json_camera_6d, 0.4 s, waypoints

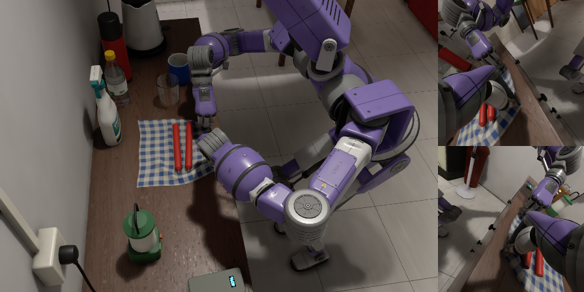R -35 -71 1323, -5 64 76, 15 76 -63, 0, tips 14 37 126, 17 50 125, 6 43 66, -10 41 58. L -18 44 1226, -5 65 76, 14 76 -64, 0, tips 14 -36 125, 17 -50 125, 6 -44 68, -10 -40 60. Base. Camera 985, 0 -65 -76
{"right": {"position": [-0.035, -0.071, 1.323], "rotation": [0.988, -0.083, 0.130, 0.147, 0.760, -0.633], "gripper": 0.000, "thumb": [0.014, 0.037, 0.126], "index": [0.017, 0.050, 0.125], "middle": [0.006, 0.043, 0.066], "ring": [-0.010, 0.041, 0.058]}, "left": {"position": [-0.018, 0.044, 1.226], "rotation": [0.990, -0.076, 0.123, 0.137, 0.760, -0.636], "gripper": 0.000, "thumb": [0.014, -0.036, 0.125], "index": [0.017, -0.050, 0.125], "middle": [0.006, -0.044, 0.068], "ring": [-0.010, -0.040, 0.060]}, "base": [0.000, 0.000, 0.000]}

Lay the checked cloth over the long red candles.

{"right": {"position": [-0.066, -0.089, 1.299], "rotation": [0.989, -0.138, -0.047, 0.074, 0.754, -0.653], "gripper": 0.000, "thumb": [0.017, 0.057, 0.119], "index": [0.020, 0.034, 0.118], "middle": [0.006, 0.044, 0.063], "ring": [-0.010, 0.042, 0.056]}, "left": {"position": [-0.048, 0.030, 1.201], "rotation": [0.974, -0.226, 0.022, 0.190, 0.756, -0.626], "gripper": 0.000, "thumb": [0.017, -0.055, 0.119], "index": [0.020, -0.035, 0.119], "middle": [0.006, -0.044, 0.063], "ring": [-0.010, -0.042, 0.056]}, "base": [0.000, 0.000, 0.000]}
